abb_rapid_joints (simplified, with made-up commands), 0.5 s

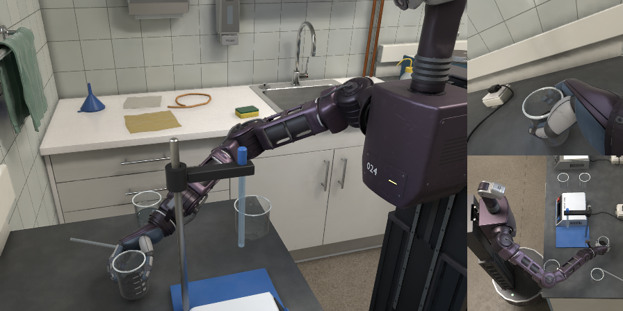R joints 53 42 -70 81 -146 18 -77, 643 -107 969, 31 79 -52, 93 -37 0, 47, tips 15 8 104, 17 67 105, 3 70 105, -11 71 102, -24 66 91. Torso joints 742. Camera 678 544 1546, -34 -83 -44, -93 38 0
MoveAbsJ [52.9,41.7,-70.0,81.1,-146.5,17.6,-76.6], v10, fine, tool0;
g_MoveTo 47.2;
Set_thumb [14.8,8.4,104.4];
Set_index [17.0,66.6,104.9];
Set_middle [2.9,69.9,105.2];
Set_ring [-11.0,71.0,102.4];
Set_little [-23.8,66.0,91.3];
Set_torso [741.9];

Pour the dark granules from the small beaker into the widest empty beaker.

MoveAbsJ [62.4,57.7,-77.8,105.0,-129.7,21.4,-83.2], v300, fine, tool0;
g_MoveTo 32.3;
Set_thumb [14.1,43.0,95.9];
Set_index [16.8,48.2,101.2];
Set_middle [3.4,57.8,103.1];
Set_ring [-10.5,66.8,102.2];
Set_little [-22.7,62.5,91.4];
